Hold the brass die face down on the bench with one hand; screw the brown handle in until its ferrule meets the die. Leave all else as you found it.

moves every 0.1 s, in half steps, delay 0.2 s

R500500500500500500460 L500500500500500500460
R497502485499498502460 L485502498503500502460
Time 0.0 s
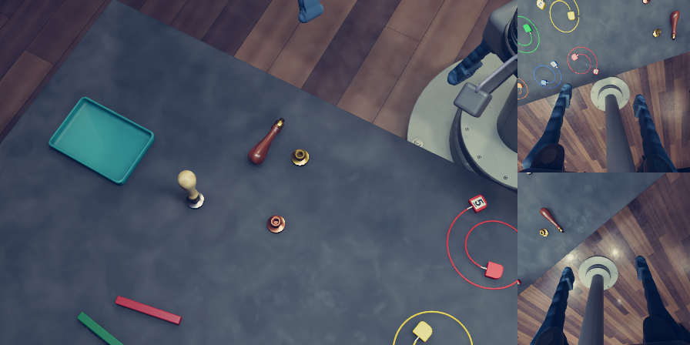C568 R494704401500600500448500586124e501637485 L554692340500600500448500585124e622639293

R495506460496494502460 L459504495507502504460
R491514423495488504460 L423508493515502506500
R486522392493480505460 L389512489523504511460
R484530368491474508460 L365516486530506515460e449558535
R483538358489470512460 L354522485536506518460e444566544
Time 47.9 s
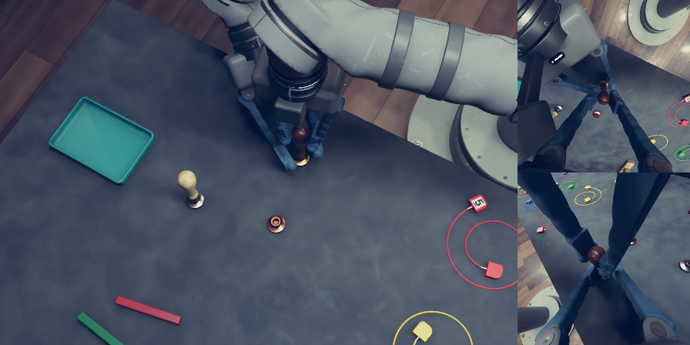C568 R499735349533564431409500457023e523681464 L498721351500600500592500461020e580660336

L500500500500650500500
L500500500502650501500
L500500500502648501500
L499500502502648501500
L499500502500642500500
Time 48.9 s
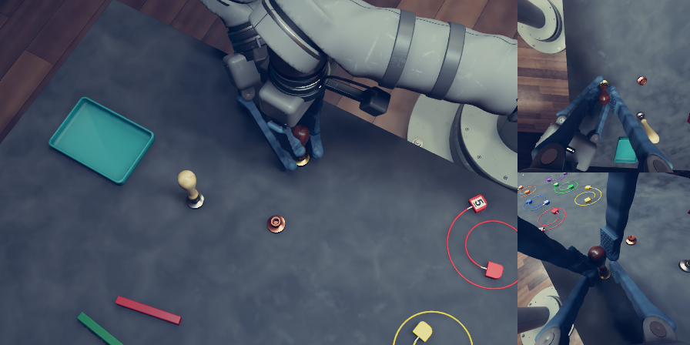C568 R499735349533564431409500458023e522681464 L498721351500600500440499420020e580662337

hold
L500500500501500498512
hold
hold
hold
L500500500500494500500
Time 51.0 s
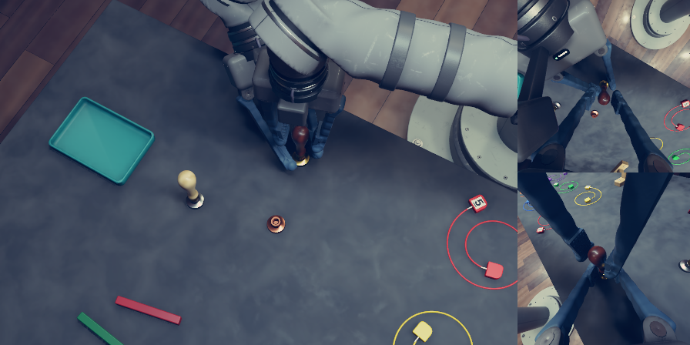C568 R499735349533564431409500457023e523681464 L498721351500600500599500487032e580660335

L499500502500352500500
L500500500500350500500
L500500500500350500500
L500500500500352500500
L500500500500352500500
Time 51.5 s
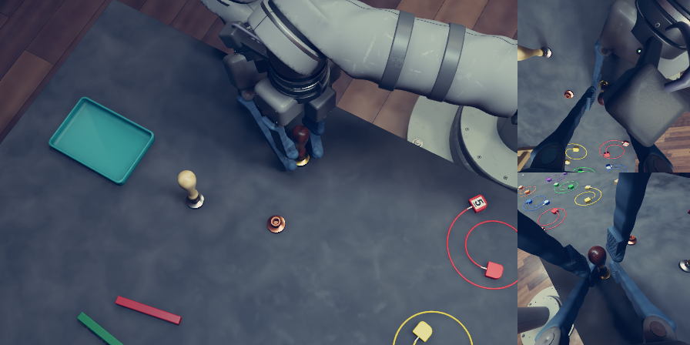C568 R499735349533564431409500457023e523681464 L498721351500600500565500576032e580659335

L500500500500352500500
L500500500501352498500
L500500500501352498500
L500500500500350500500
L500500500500350500500
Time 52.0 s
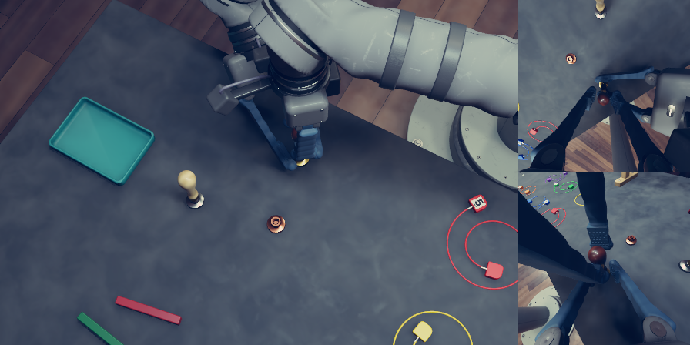C568 R499735349533564431409500457023e523681464 L498721351500600500472500596032e580657334

L500500500500352500500
L500500500500352500500
L500500500500358500500
L501500498500396500500
L500500500500438500500
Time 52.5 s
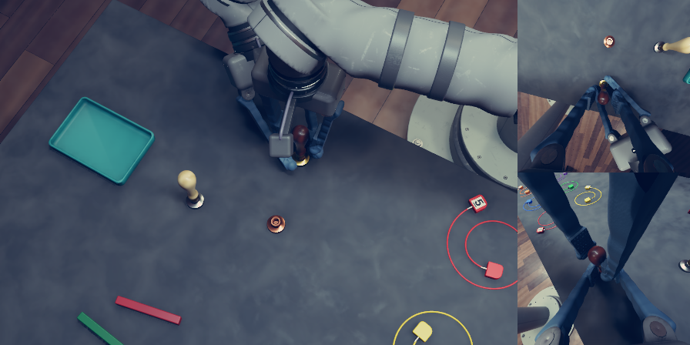C568 R499735349533564431409500457023e523681464 L498721351500600500404500529032e579656333

hold
L500502500500490500468
hold
hold
hold
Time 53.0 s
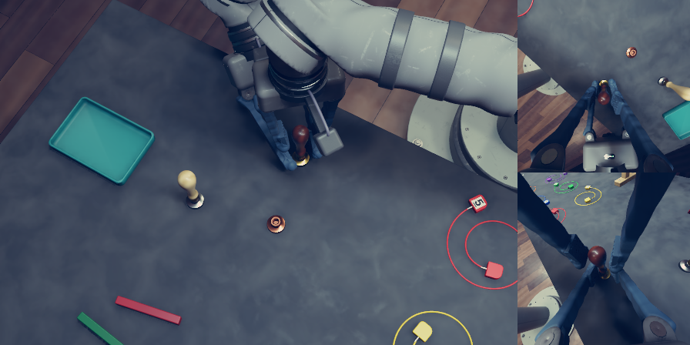C568 R499735349533564431409500457023e523681464 L498721351500600500401500483032e579655333

L500500500500508500500
L500500500500546500500
L500500500500588500500
L500500500500622500500
L498500499500638500500
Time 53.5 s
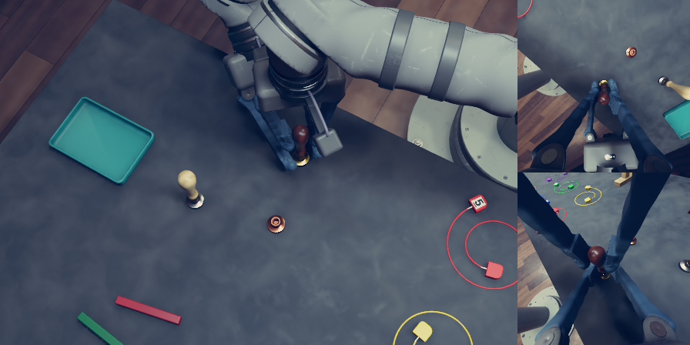C568 R499735349533564431409500457023e523681464 L498721351500600500401500488020e579655333

L498500499500646500500
L498500499500648500500
L500500500500648500500
L499500502500648500500
L499500502500648500500
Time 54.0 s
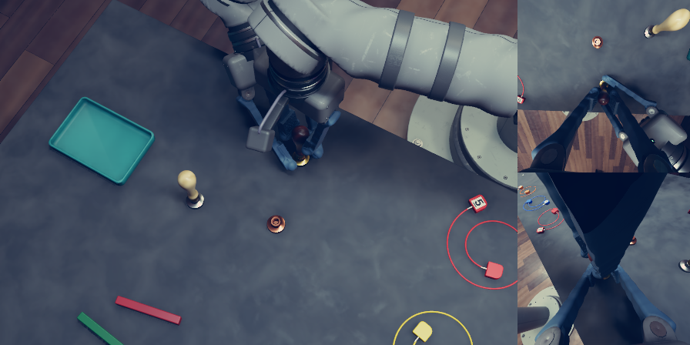C568 R499735349533564431409500458023e523681464 L498721351500600500428500569020e580657333

L499500502501650498500
L499500502503650499500
L499500502503650499500
L500500500502648501500
L500500500500648500500
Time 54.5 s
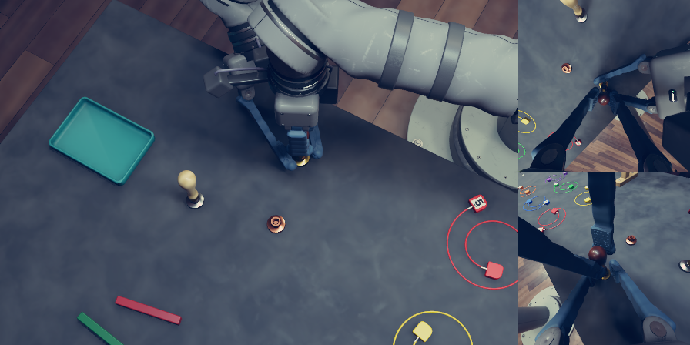C568 R499735349533564431409500458023e522681464 L498722351500600500518500598020e580658335

L500500500500648500500
L500500500500648500500
L500500500500648500500
L500500500500650500500
L500500500500650500500
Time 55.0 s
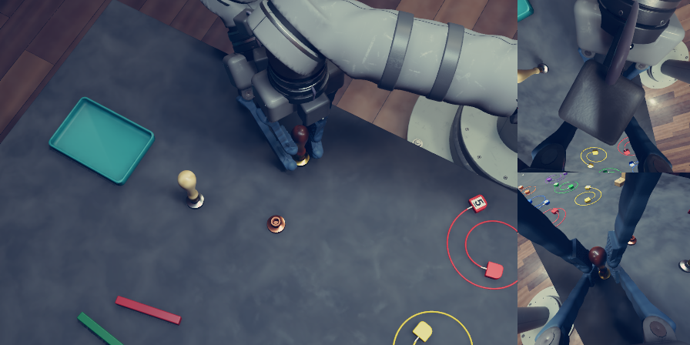C568 R499735349533564431409500458023e523681464 L498722351500600500592500539020e580660335

L500500500500650500500
L500500500502648501500
L500500500502648501500
L500500500502648501500
L499500502500648500500
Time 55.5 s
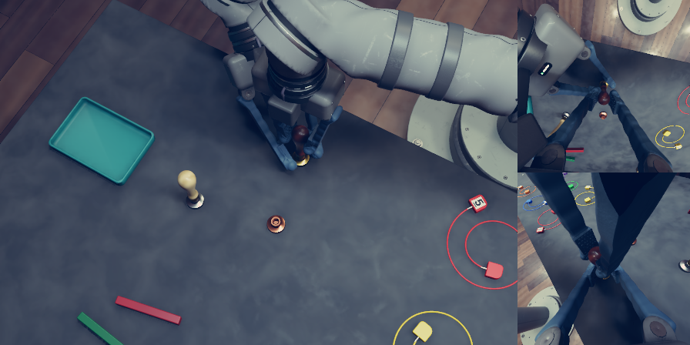C568 R499735349532564431409500457023e523681464 L498722351500600500582500443020e580661336

L499500502500650500500
L499500502500642500500
L500500500502606501500
hold
L501500498
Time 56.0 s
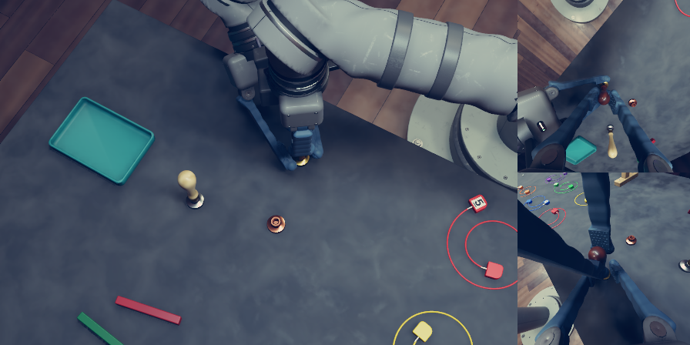C568 R499735349533564431409500458024e523681464 L498722351500600500498500400020e580662337

R499506502
L501500498498504499500
hold
hold
hold
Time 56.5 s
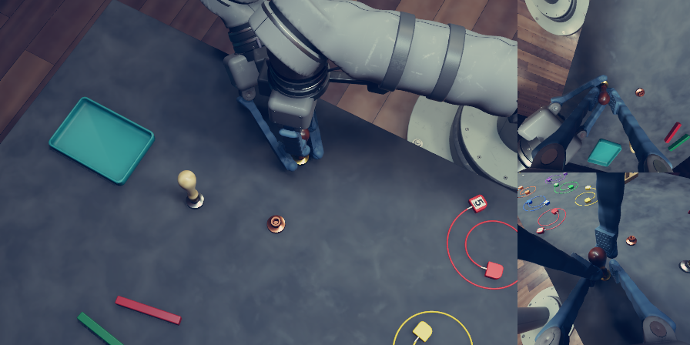C568 R499735349533564430409500458023e523681464 L498722351500600501472501404020e580662337

hold
hold
R498506503500500500525 L500500500500500500528
hold
hold
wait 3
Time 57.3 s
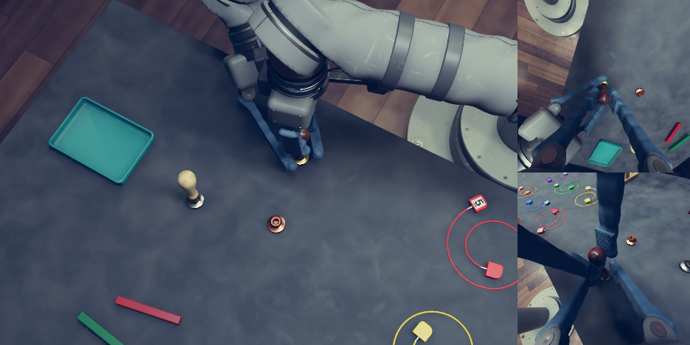C568 R499735349533564430409500458023e523681464 L498722351500600500472500404027e580662337

hold
hold
R501500510 L500490500
R494490522 L501472498
R484472544 L504446498499500506500
R470450564e472480565 L509422496497500517500
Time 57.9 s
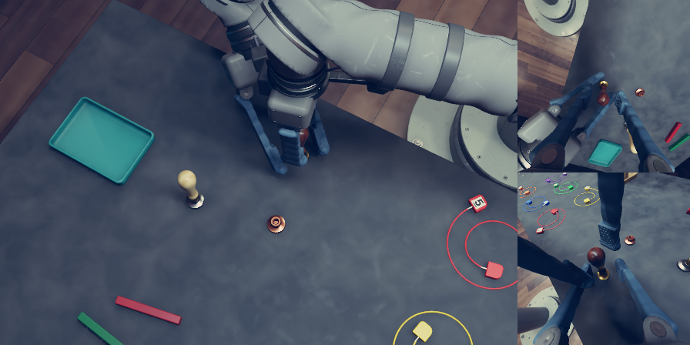C568 R498735349533564430409500458048e522681464 L498722351500600500472500404048e580662337

R464436578 L524410491495500529500
R460430585 L539410488492500537500e576506405
R462434582 L552424486494500538500
R468442571 L556444486494500534500
R477456551 L549464491498500524500
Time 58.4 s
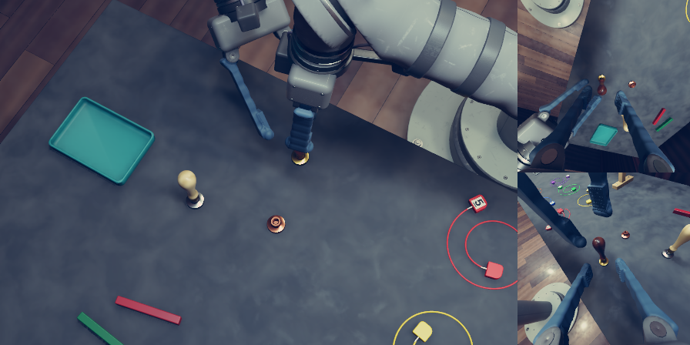C568 R493727361532564430409500458048e518678476 L501708350487599498472494404048e587661327

R486474531
L515492497
hold
L501500498500500500500
hold
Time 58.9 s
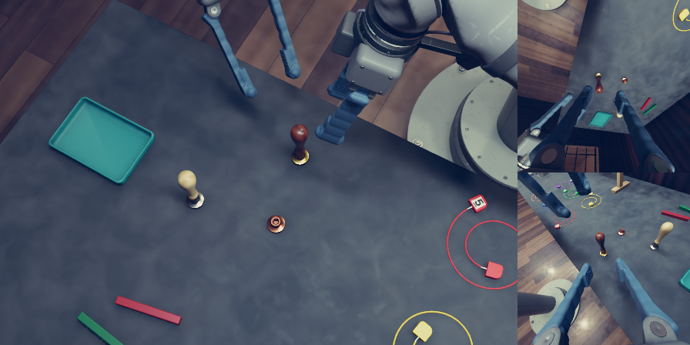C568 R489719371532564430409500458048e515675485 L509700348471596495473487404048e598664316

L500500500
hold
hold
hold
hold
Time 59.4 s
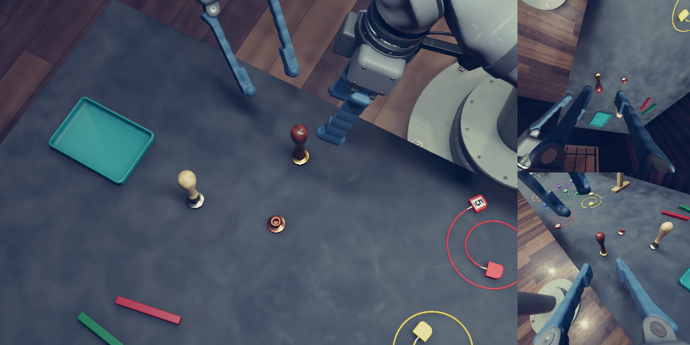C568 R489718371533564430409500458048e515675485 L509700348471596495473487404048e599664316

hold
hold
hold
hold
hold
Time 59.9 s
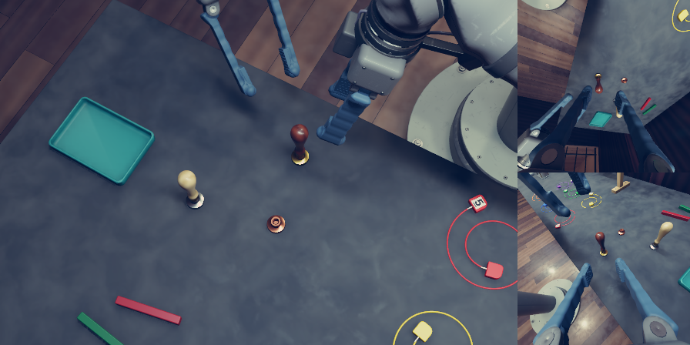C568 R489718371533564430409500458048e515675485 L509700348471596495473487404048e599664316

done
